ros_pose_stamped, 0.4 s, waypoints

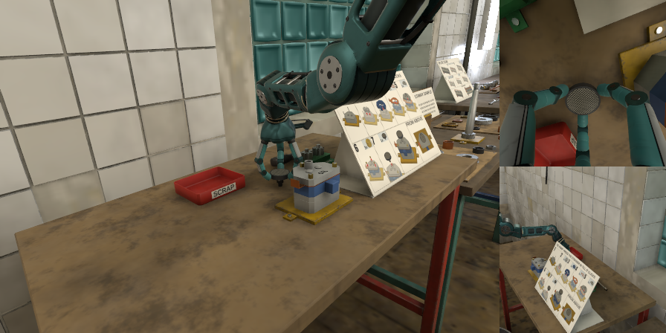R 582 -169 42, 0 0 -100, -68 73 0, 53, tips 0 -34 152, 30 17 153, -31 18 153. Base. Camera 4 360 346, 76 -56 -34, -61 -79 -8
pose: {position: {x: 0.5820, y: -0.1690, z: 0.0424}, orientation: {x: 0.367, y: -0.930, z: -0.001, w: 0.001}}
gripper: {position: 0.0526}
thumb: {thumb_x: 0.0000, thumb_y: -0.0341, thumb_z: 0.1520}
index: {index_x: 0.0298, index_y: 0.0172, index_z: 0.1528}
middle: {middle_x: -0.0306, middle_y: 0.0177, middle_z: 0.1530}
base: {forward: 0.0000, left: 0.0000, turn_left: 0.000}

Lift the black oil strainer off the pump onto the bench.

pose: {position: {x: 0.5819, y: -0.1689, z: 0.0427}, orientation: {x: 0.367, y: -0.930, z: -0.001, w: 0.001}}
gripper: {position: 0.0685}
thumb: {thumb_x: 0.0000, thumb_y: -0.0439, thumb_z: 0.1520}
index: {index_x: 0.0386, index_y: 0.0217, index_z: 0.1524}
middle: {middle_x: -0.0384, middle_y: 0.0222, middle_z: 0.1526}
